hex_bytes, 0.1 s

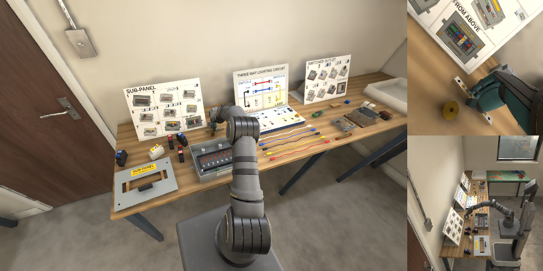R 65 668 669, 3 99 -10, -29 11 95, 7, tips 14 31 104, 18 50 106, 4 49 105. Base. Camera 682, 0 74 68, 100 0 0

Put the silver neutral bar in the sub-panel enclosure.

7FF7F075C800800800FFF800800800800800800800800800800800800
